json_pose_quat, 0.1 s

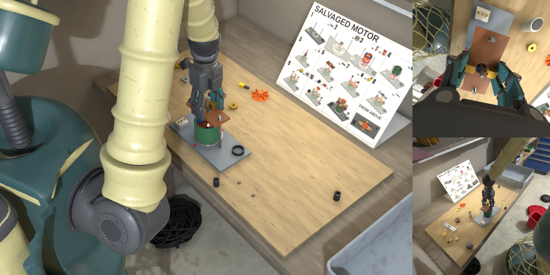R 562 -139 149, 0 -1 -100, 91 -41 0, 58. Base. Camera -371 -651 1068, 62 35 -70, 46 -89 -3
{"arm": {"position": [0.562, -0.139, 0.149], "rotation": [0.003, 0.840, 0.542, -0.003], "gripper": 0.058}, "base": [0.000, 0.000, 0.000]}

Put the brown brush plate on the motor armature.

{"arm": {"position": [0.562, -0.139, 0.147], "gripper": 0.048}}
